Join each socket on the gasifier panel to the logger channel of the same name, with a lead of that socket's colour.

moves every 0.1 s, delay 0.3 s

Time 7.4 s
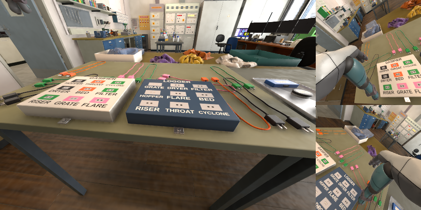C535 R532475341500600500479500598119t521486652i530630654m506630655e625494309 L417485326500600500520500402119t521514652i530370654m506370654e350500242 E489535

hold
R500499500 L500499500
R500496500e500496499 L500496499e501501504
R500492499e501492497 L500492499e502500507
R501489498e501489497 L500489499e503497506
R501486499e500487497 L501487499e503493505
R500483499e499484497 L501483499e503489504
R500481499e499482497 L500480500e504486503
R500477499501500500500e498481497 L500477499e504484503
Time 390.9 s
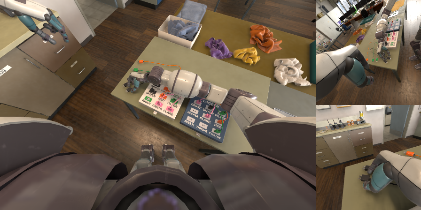C568 R451669353447578466447501585019t522530653i523586655m509554593e600620304 L387586367499600500404499473019t521469653i522414655m509445593e335559259 E500569

Rt498500500i499500500
Rt498500500
Rt498500500
Rt498500500
hold
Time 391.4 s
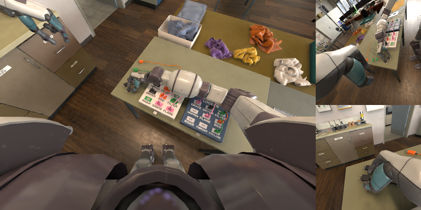C568 R451669353446576464446501584019t522531653i523585655m509554593e600620305 L386586367499600500404499473019t521469653i522414655m509445593e335559259 E500569

Rt497500500
R500503500
R500502500i499501500
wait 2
Rt499503500i500498500
Rt499505500i500496500
Rt500506500
Rt499506500i500495500
Rt499505499i501495500
Rt499506499i501495500
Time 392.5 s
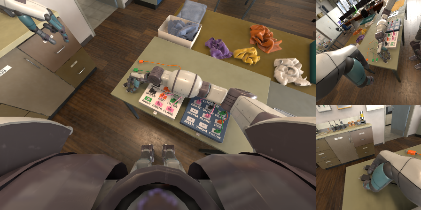C568 R451669353446576464446502584015t522533654i523583655m509554593e600620305 L386586367499600500404499473019t521469653i522414655m509445593e335559259 E500569

Rt499501500i500499500
R501503500t499505499i500495499m500500499
Rt499511497i501489497m500500496
Rt500516495i502485495
Rm500500496
Rt500516496i502485496m500500496
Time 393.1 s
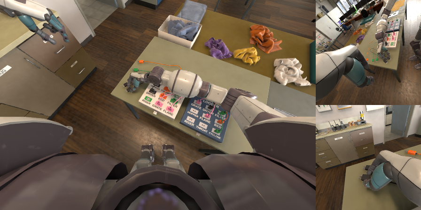C568 R451669353446576464446502584009t523537654i523579655m509554593e600620305 L386586367499600500404499473019t521469653i522414655m509445593e335559259 E500569

R500502500m500500496
Rm500500496
hold
R500498500501499498500m500500496
R499491500504498494500
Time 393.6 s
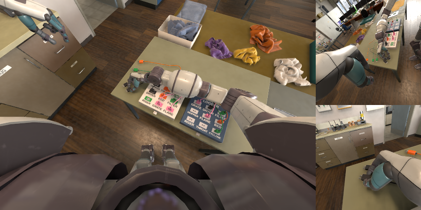C568 R451669353446576464446502584007t523538653i523578655m509554586e600620305 L386586367499600500404499473019t521469653i522414655m509445593e335559259 E500569

R498482501508497490500t501514496i502486496m500500496
R498471502510495488500m500501497
R498465501510494486500t502515495i503485495
R498462501510494486500m500501499
R498462500511494486500e488473530
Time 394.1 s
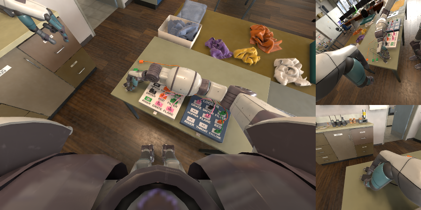C568 R451664353455584469444501583007t522539653i523578655m509555580e599618307 L387586366499600500404499473019t521469653i522414655m509445593e335559259 E500569

R499462500511495486500e488471530
R503463500511495486500e489470528
R509467499511494487500
R515474500512494487500
R521481500512494487500
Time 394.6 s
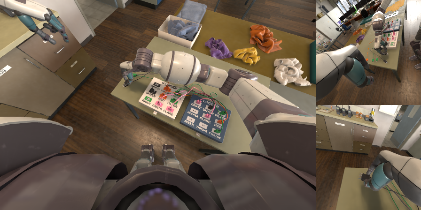C568 R452644354481597484436500577008t522538653i524578655m509556579e593605321 L387586367499600500404499473019t521469653i522414655m509445593e335559259 E500569

R524488500512494488500
R526493499512494488500
R526496498513494488500t503516496i501486496e512482505
R526497499513494489500e513483504
R526499498513495489500e513486501
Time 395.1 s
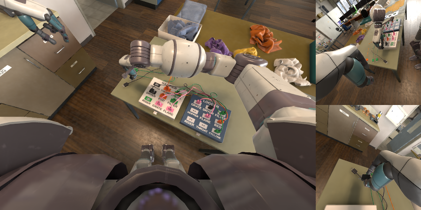C568 R463633355504600507427498569008t522538653i524578655m509556579e594592330 L387586367500600500404500473019t521469653i522414655m509445593e335559259 E500569

R527500497513495489500t503514496i502487496e513489499
R527499497514494489500i502486496e515489498
R527501497514494490500t502515496i502485496e516491497
R527501497514495491500
R528501497514495491500
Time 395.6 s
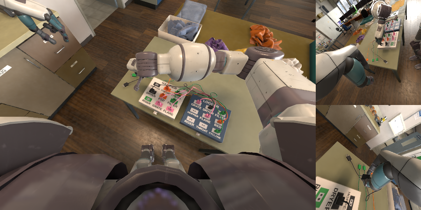C568 R478632356522592533420497560008t523539653i523578655m509556578e602585331 L386586367500600500404500473019t521469653i522414655m509445593e335559259 E500569

R527501497514495491500
R524502496515495491500
R518503495514495492500e510497495
R511503495511496493500
R506501497508497495500
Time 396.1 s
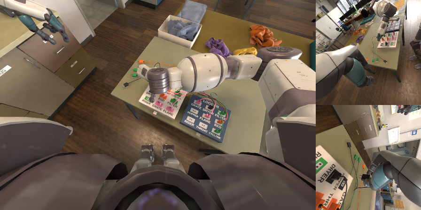C568 R493631355531575559414496550008t523539653i523578655m509556578e612581327 L386586367500600500404500473019t521469653i522414655m509445593e335559259 E500569

R502502498504498498500t502514496i502487496
R501501500502500499500t501509498i501491498
Rt501507498i501494498
hold
Ri501493498
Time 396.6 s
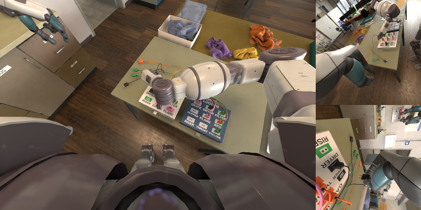C568 R498632354533561572410496544008t523538653i523578655m509556578e615581325 L387586367500600500404500473019t521469653i522414655m509445593e335559259 E500569

hold
hold
R500504500
R500510500
R500517499
R500521499e499508497
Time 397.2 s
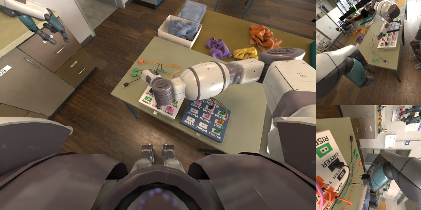C568 R498632354533561572411496545009t523538653i523579655m509556578e615581325 L387586367499600500404499473019t521469653i522414655m509445593e335559259 E500569

R501524499500500499500
R501524500
R500523500
R500519500
R500513500500500500500e498504499
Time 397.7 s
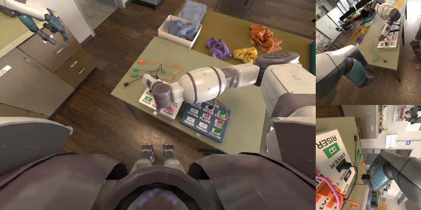C568 R498641354534560572411497545009t523538653i523579655m509556578e614585324 L387586367499600500404499473019t521469653i522414655m509445593e335559259 E500569

R500508499t499507498
R500504500
hold
hold
hold
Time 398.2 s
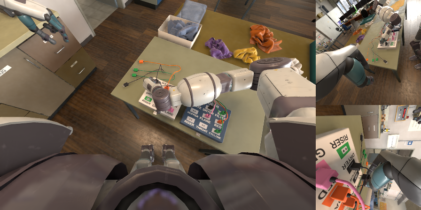C568 R498650354534560572411497545009t523538653i523579655m509556578e613589322 L387586366499600500404499473019t521469653i522414655m509445593e335559259 E500569

hold
R500501500t500508498i501492498
R501504499500501502500
R501505499501501503500
R501505499501500502500
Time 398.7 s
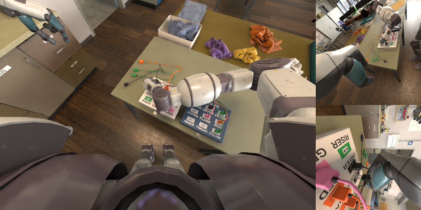C568 R498650354534560572411497545009t522538653i523579655m509556578e613589322 L386586366499600500404499473019t521469653i522414655m509445593e335559259 E500569

R501504500
R500504500
R500504500
hold
R500502500t502509498i502490498
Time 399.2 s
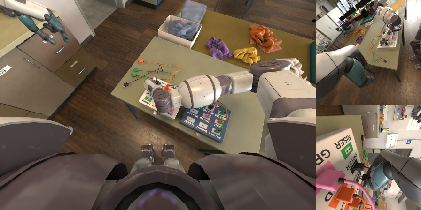C568 R499652353533561572411495546009t521538653i523579655m509556578e614591320 L387586366499600500404499473019t521469653i522414655m509445593e335559259 E500569

Rt502511497i502488497
Rt502513497i502486497
Rt503515496i502485495
Rt503517496i503483495
Rt503518495i503482494
